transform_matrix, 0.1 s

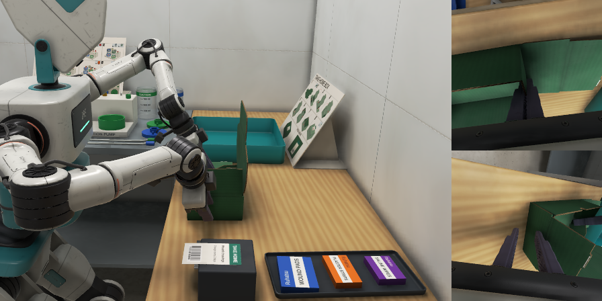R 470 -142 53, 23 59 -78, 3 79 61, 34. L 502 119 28, 51 -1 -86, 3 100 1, 2. Camera 431 -1148 564, 7 94 -33, 100 -7 3
right matrix: -0.974 0.026 0.226 0.470 0.157 0.794 0.588 -0.142 -0.164 0.608 -0.777 0.053; gripper: 0.034
left matrix: -0.857 0.032 0.514 0.502 0.033 0.999 -0.006 0.119 -0.514 0.012 -0.858 0.028; gripper: 0.002

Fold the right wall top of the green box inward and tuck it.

right matrix: -0.974 0.027 0.225 0.471 0.158 0.791 0.591 -0.141 -0.163 0.611 -0.775 0.068
left matrix: -0.862 0.029 0.507 0.502 0.042 0.999 0.016 0.121 -0.506 0.035 -0.862 0.025; gripper: 0.000
